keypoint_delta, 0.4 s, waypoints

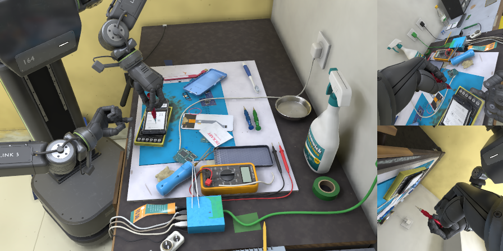R -190 592 649, 97 0 26, -26 0 97, 0, tips 18 37 67, 15 38 104, 5 37 62, -8 33 56, -19 32 50. L -129 561 664, 1 100 -5, -84 3 54, 2, tips 12 -32 104, 19 -43 105, 3 -50 104, -9 -36 47, -18 -35 43. Camera 707, -3 69 72, 100 5 0

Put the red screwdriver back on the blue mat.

Rt499499513i498516504m499501510r500500500l500500500 L500500500504500498496500503t500486495i500502499m501513493r500500500l500500500
